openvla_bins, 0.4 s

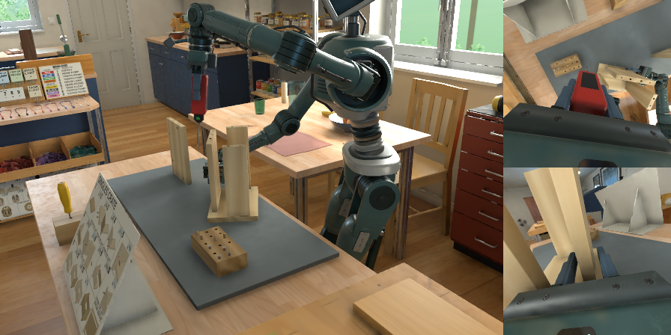R -124 45 1641, -1 37 -93, -100 2 2, 38. L -149 -204 1287, -9 94 34, 6 -33 94, 42. Base. Camera 737, -5 -93 -37

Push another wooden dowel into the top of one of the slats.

127 129 129 128 128 128 88 128 128 128 128 128 128 74 128 128 128
